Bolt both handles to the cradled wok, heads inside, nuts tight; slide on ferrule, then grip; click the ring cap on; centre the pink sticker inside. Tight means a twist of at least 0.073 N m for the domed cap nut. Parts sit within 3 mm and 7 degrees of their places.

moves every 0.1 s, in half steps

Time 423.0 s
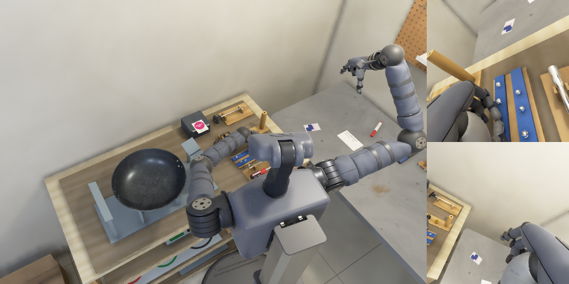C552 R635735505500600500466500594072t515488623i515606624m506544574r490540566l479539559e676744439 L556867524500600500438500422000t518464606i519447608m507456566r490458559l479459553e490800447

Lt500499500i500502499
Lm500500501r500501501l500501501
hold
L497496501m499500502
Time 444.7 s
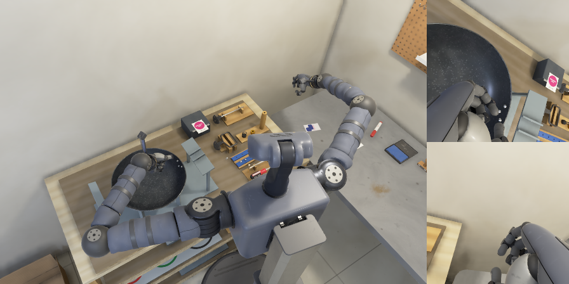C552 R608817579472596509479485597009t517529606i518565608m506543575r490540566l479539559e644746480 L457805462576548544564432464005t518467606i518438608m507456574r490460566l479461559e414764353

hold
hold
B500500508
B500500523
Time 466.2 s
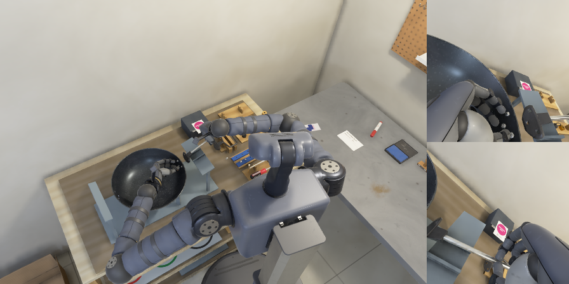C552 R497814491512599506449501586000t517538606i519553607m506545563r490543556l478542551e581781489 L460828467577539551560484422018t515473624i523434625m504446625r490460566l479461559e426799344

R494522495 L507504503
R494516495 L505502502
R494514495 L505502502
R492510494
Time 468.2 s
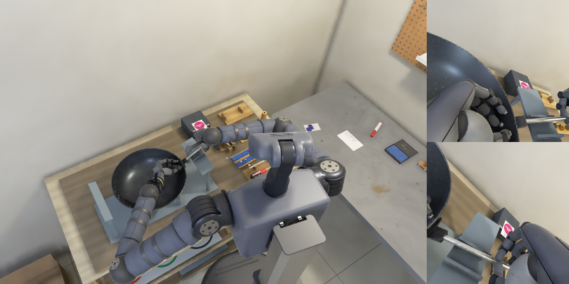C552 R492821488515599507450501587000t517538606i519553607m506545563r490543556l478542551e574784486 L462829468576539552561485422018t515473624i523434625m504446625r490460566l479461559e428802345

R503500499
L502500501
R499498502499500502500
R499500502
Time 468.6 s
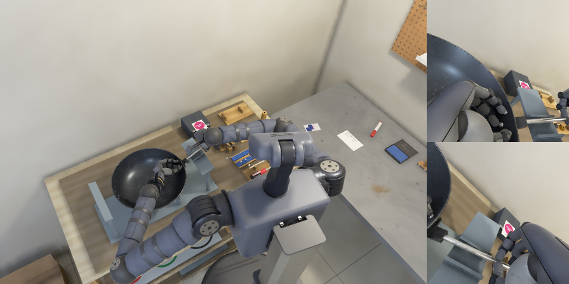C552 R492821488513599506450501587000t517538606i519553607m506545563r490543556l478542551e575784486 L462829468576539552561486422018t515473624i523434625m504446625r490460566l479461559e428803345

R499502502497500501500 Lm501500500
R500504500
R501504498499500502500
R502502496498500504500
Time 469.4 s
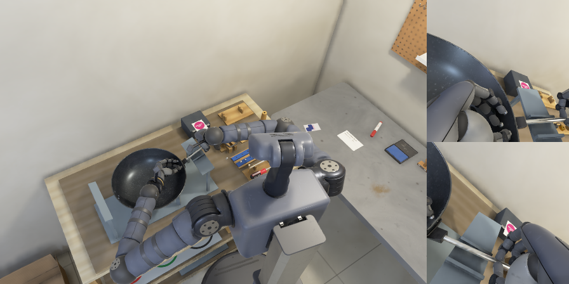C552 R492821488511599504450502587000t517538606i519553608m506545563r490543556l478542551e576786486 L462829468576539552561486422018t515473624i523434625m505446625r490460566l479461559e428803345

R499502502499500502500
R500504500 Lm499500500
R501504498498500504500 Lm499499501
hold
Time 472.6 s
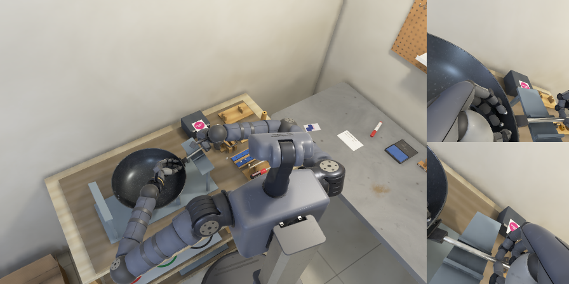C552 R492822488505600499451504587000t517539606i519554608m506545563r490543556l478542551e580787487 L462829468576539552561486422018t515473624i524433625m505445625r490460566l479461559e428803345

hold
Lm499501500
hold
hold
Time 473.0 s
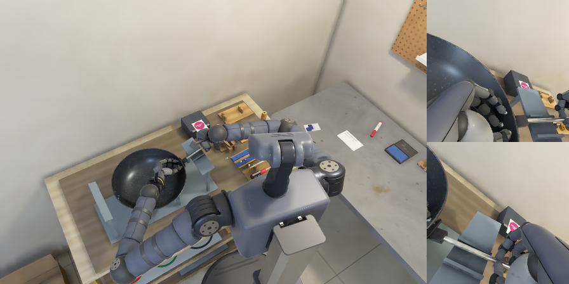C552 R492822488505600499451504587000t517539606i519554608m506545563r490543556l478542551e580787487 L462829468576539552561486422018t515473624i524433625m503446626r490460566l479461559e428803345

Lm500501499
R500498500499500497500 Lm501500499
R499498502500500496500
R500496500500500496500 Lm502500499
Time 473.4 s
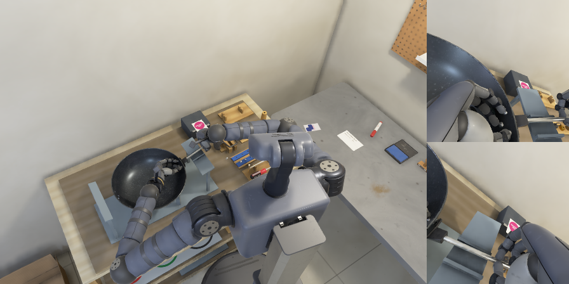C552 R492822488507600499451505587000t517539606i519554608m506545563r490543556l478542551e579787487 L462829468576539552561486422018t515473624i524433625m504446625r490460566l479461559e428803345

R501496498502500495500 Lm501500500
R499496497 Lm500500501
R498498499501500498500
R498498499 Lm499500501
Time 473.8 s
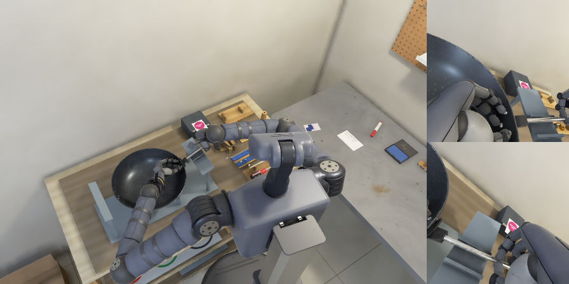C552 R492822488510600500452505587000t517539606i519554608m506545563r490543556l478542551e577786487 L462829468576539552561486422018t515473624i524433625m505446625r490460566l479461559e428803345

R498498499 Lm498499501
Lm498499501
Lm498498501
Lm500499500
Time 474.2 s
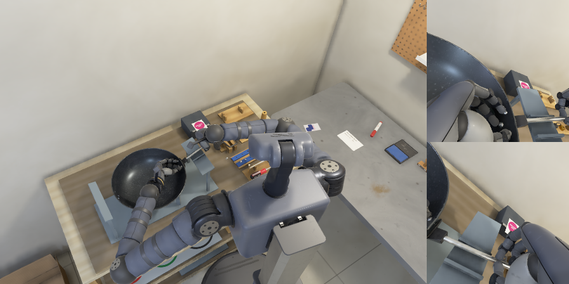C552 R492822488510600500452505587000t517539606i519554608m506545563r490543556l478542551e577785487 L462829468576539552561486422018t515473624i524433625m503445626r490460566l479461559e428803345

Lm501500499
R499500497
hold
hold
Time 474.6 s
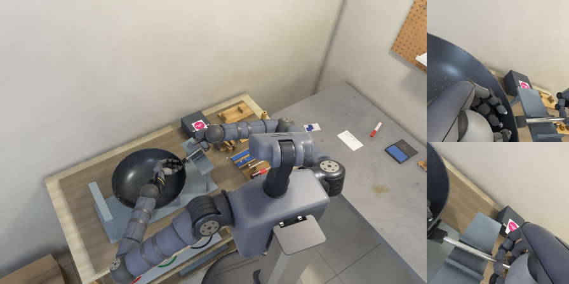C552 R492822488510600500451505587000t517539606i519554608m506545563r490543556l478542551e577786487 L462829468576539552561486422018t515473624i524433625m503445625r490460566l479461559e428803345

hold
R499498502500500500500
hold
hold
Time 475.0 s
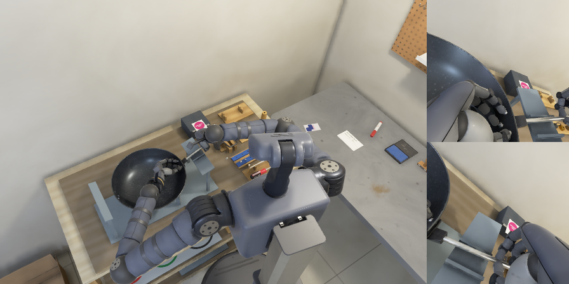C552 R491821488510600500451505587000t517539606i519554608m506545563r490543556l478542551e577785487 L462829468576539552561486422018t515473624i524433625m503445625r490460566l479461559e428803345

hold
R501500498
R502500496
R501500498
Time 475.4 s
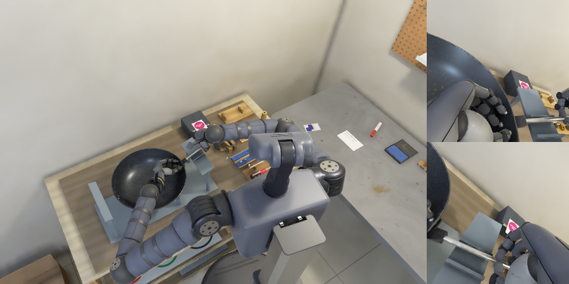C552 R492822487510600500451505587000t517539606i519554608m506545563r490543556l478542551e577785487 L462829468576539552561486422018t515473624i524433625m503445625r490460566l479461559e428803345

hold
R499500502
hold
hold
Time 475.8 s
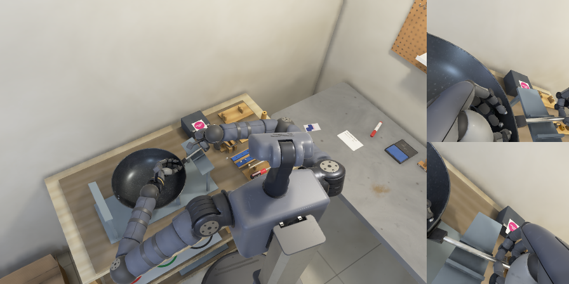C552 R491822488510600500451505587000t517539606i519554608m506545563r490543556l478542551e576786486 L462829468576539552561486422018t515473624i524433625m503445625r490460566l479461559e428803345

hold
hold
hold
R500500500499500502500
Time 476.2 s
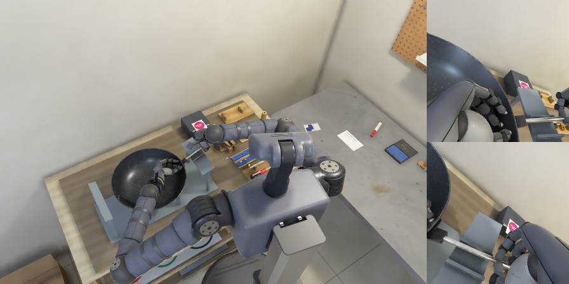C552 R491822488510600500451505587000t517539606i519554608m506545563r490543556l478542551e576786486 L462829468576539552561486422018t515473624i524433625m503445625r490460566l479461559e428803345

R501502498
R501502498499500502500 Lm501501500
R501502498498500504500
R500500500
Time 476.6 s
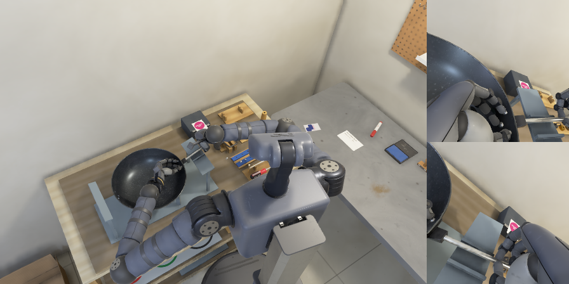C552 R491822487508600499451505587000t517539606i519554608m506545563r490543556l478542551e577786486 L462829468576539552561486422018t515473624i524433625m504445625r490460566l479461559e428803345

R500500500499500502500
R500502500499500502500 Lm499501500
R500502500498500504500
hold
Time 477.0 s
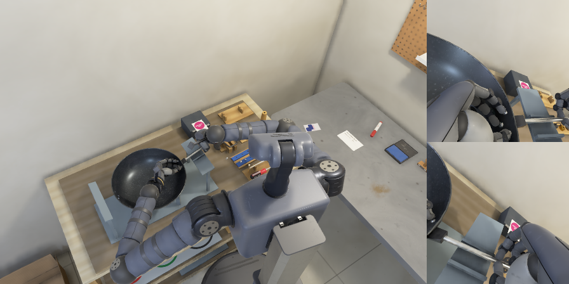C552 R491822487506600498451505587000t517539606i519554608m506545563r490543556l478542551e578787486 L462829468576539552561486422018t515473624i524433625m503446625r490460566l479461559e428803345

hold
R501500498497500501500
Lm501500500
hold
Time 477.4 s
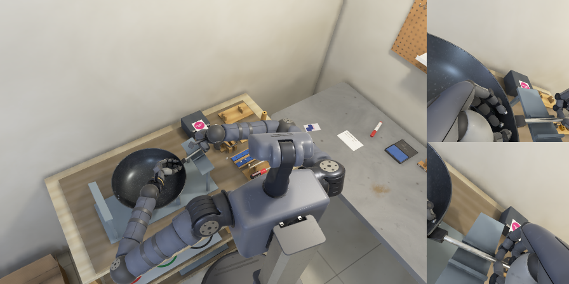C552 R491823487506600497451505587000t517539606i519554608m506545563r490543556l478542551e578787486 L462829468576539552561486422018t515473624i524433625m504446625r490460566l479461559e428803345

Lm502500499
hold
hold
Lm499500500
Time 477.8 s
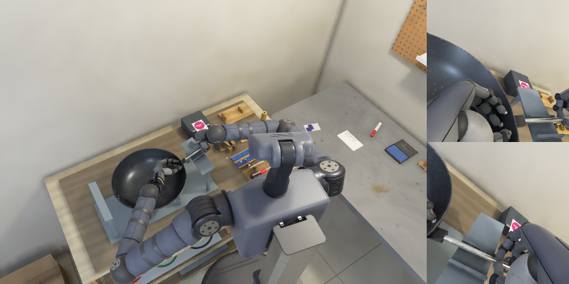C552 R491823487506600497451505587000t517539606i519554608m506545563r490543556l478542551e578787486 L462829468576539552561486422018t515473624i524433625m505446624r490460566l479461559e428803345

hold
R499500502501500503500 Lm499500501
R499502502501498503500
L498498499
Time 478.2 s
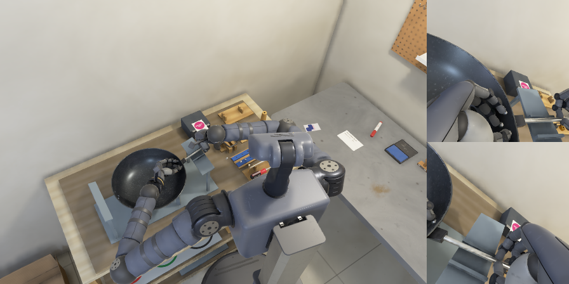C552 R491823487505600498450505587000t517539606i519554608m506545563r490543556l478542551e579788486 L462829468576539552561486422018t515473624i524433625m504446625r490460566l479461559e428803345

L495496498m499499501
L492492494
L488488492500500504500
L490480493505502518500m500500499
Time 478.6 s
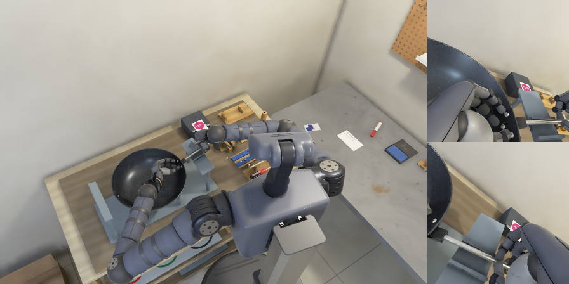C552 R491823487505600498450505587000t517539606i519554608m506545563r490543556l478542551e579788486 L460827467575541552561488422018t515473624i524433625m503445626r490460566l479461559e427800344

L495470498509504535500
L497464501513506545500
L501460503515508550500
L501466503513506545500
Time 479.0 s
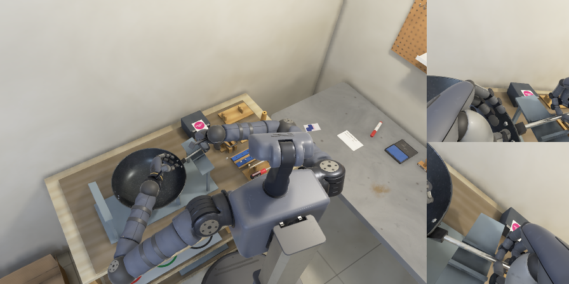C552 R491823487505600498450505587000t517539606i519554608m506545563r490543556l478542551e579788486 L459820467560560553556515419018t515473624i524433625m504445625r490460566l479461559e427800343

L501474503509504535500
L501484503506504520500
L500492500503502508500
hold
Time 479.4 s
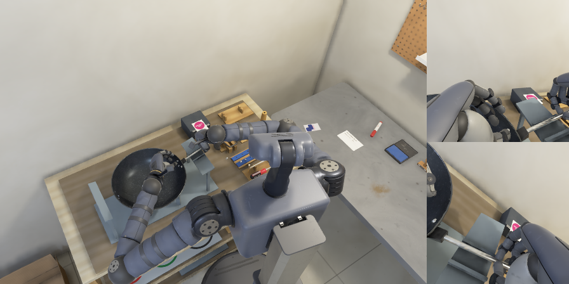C552 R491823487505600498450505587000t517539606i519554608m506545563r490543556l478542551e579788486 L458817468553565554552525419018t515473624i524433625m504445625r490460566l479461559e427800344

L502500501500500500500
L502500501
hold
hold
L500500500t500502501i500498501m501501500
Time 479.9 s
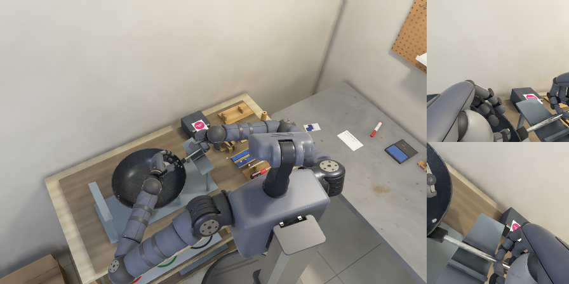C552 R491823487505600498450505587000t517539606i519554608m506545563r490543556l478542551e579788486 L459817468553565554552525419018t515473624i524433625m504445625r490460566l479461559e427801344

Lt500511502i499487503m501508492
Lt500524502i497474502m502515473
Lt500533499i495468498m502511458
Lt500528497i494475496m501502461
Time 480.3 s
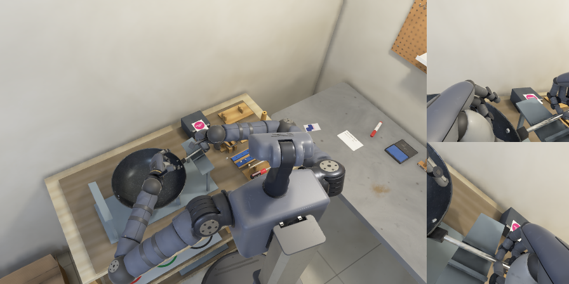C552 R491823487505600498450505587000t517539606i519554608m506545563r490543556l478542551e579788486 L458817468553565554552525419054t515501626i520403627m506460589r490460566l479461559e427801344

Lt500517496i494487496
hold
Lm500499498
Li500497499
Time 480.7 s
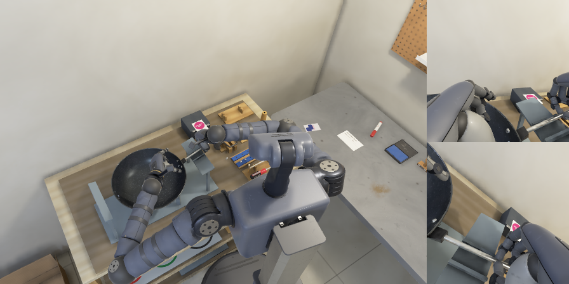C552 R491823487505600498450505587000t517539606i519554608m506545563r490543556l478542551e579788486 L458817468553565554552525419070t515512623i515398625m506457575r490460566l479461559e427801344

hold
hold
L504500502498498504500t500494502i500503501
L508500501499498508500t501484501i500512501
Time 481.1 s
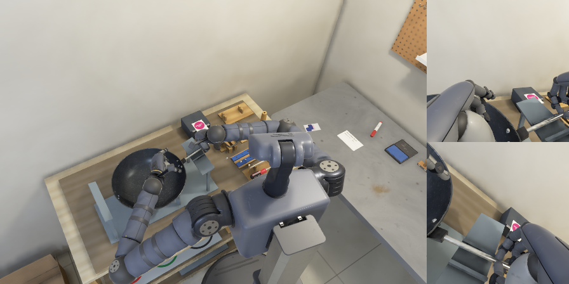C552 R491823487505600498450505587000t517539606i519554608m506545563r490543556l478542551e579788486 L459817468551567554553526419067t515509624i515398625m506457574r490460566l479461559e428801344

L512502503499498508500t501484499
L509502504499498508500t500488496i500511496
L509500504499498508500t500492491i500511488
L509500504499498508500t500489485i500513483
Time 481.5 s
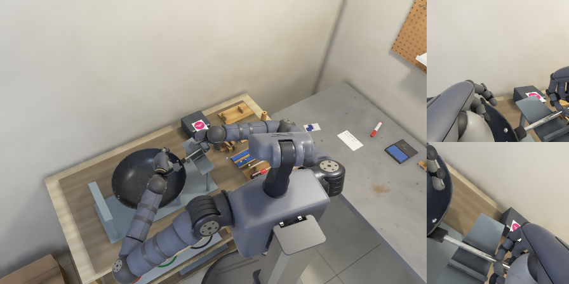C552 R491823487505600498450505587000t517539606i519554608m506545563r490543556l478542551e579788486 L461818469546570554552528419039t515491618i515417618m506457574r490460566l479461559e429806346

L509500504499498508500t501489487i501511487
L509500504499498508500t501489491i501510493
L510502502499498508500t501490497i501510499
L510500502499498508500t501491499i501506500
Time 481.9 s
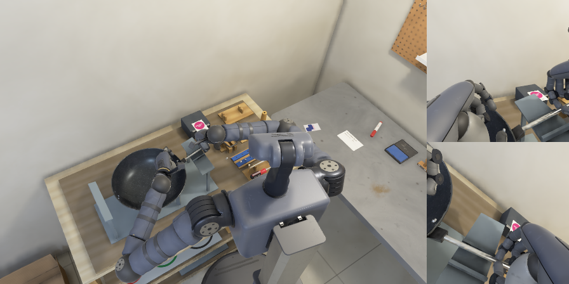C552 R491823487505600498450505587000t517539606i519554608m506545563r490543556l478542551e579788486 L463818470541573554551530420019t517477607i517430608m506457574r490460566l479461559e431809349

L510500502499498508500t500495498i501504498m500500499r500500499
L509500504499498508500t500503500i501503500m501500500
L509502504499498508500t500497500i500504500
L511502505499498508500t500496499i501507498m500500499r500500499l500500499
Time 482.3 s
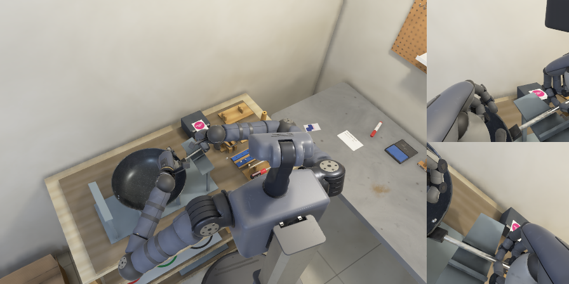C552 R491823487505600498450505587000t517539606i519554608m506545563r490543556l478542551e579788486 L464818470536576554551533420013t517474607i518435608m507457574r490460566l479461559e432812351

L511500505499498508500t500499500i500502500m499500500r500500501l500500501
L509500504499498508500t500499500i500502500l500500501
L510502502499498508500t501491497i501508497m500500498r500500498l500500499
L510502502499496508500t501498500i500499500m500500501r500499500l501500500
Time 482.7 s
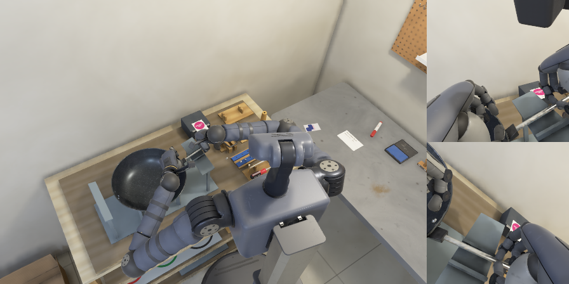C552 R491823487505600498450505587000t517539606i519554608m506545563r490543556l478542551e579788486 L466819471530579554550535421004t517468605i519441605m506457573r490460565l478461559e434815355

L509500504499496508500r500500501
L509500504499498508500r500500501l500500501
L511504505496498509500
L510508507492496507500i500499501
